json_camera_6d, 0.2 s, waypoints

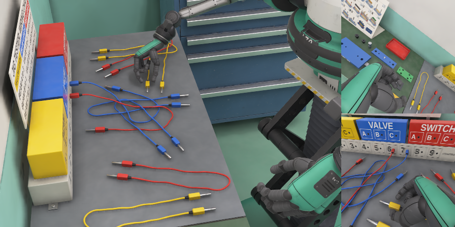R -80 -119 1614, 7 99 7, -100 7 2, 14, tips 15 26 124, 15 67 125, 6 44 74, -10 40 66, -21 39 59. L 178 117 838, -45 3 89, 55 -78 30, 25, tips 15 -26 124, 21 -67 126, 4 -67 125, -12 -68 122, -27 -69 109. Base. Camera 939, -3 -78 -62
{"right": {"position": [-0.080, -0.119, 1.614], "rotation": [-0.011, 0.076, -0.997, -0.997, 0.074, 0.016], "gripper": 0.014, "thumb": [0.015, 0.026, 0.124], "index": [0.015, 0.067, 0.125], "middle": [0.006, 0.044, 0.074], "ring": [-0.010, 0.040, 0.066], "little": [-0.021, 0.039, 0.059]}, "left": {"position": [0.178, 0.117, 0.838], "rotation": [-0.703, -0.630, -0.330, 0.554, -0.776, 0.301], "gripper": 0.025, "thumb": [0.015, -0.026, 0.124], "index": [0.021, -0.067, 0.126], "middle": [0.004, -0.067, 0.125], "ring": [-0.012, -0.068, 0.122], "little": [-0.027, -0.069, 0.109]}, "base": [0.000, 0.000, 0.000]}

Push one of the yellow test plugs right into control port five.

{"right": {"position": [-0.080, -0.113, 1.614], "rotation": [-0.023, 0.075, -0.997, -0.998, 0.064, 0.028], "gripper": 0.014, "thumb": [0.015, 0.027, 0.124], "index": [0.015, 0.067, 0.125], "middle": [0.006, 0.043, 0.074], "ring": [-0.010, 0.040, 0.065], "little": [-0.022, 0.039, 0.060]}, "left": {"position": [0.178, 0.117, 0.838], "rotation": [-0.703, -0.630, -0.330, 0.554, -0.776, 0.301], "gripper": 0.026, "thumb": [0.015, -0.026, 0.124], "index": [0.021, -0.066, 0.126], "middle": [0.004, -0.067, 0.125], "ring": [-0.012, -0.068, 0.122], "little": [-0.027, -0.070, 0.109]}, "base": [0.000, 0.000, 0.000]}
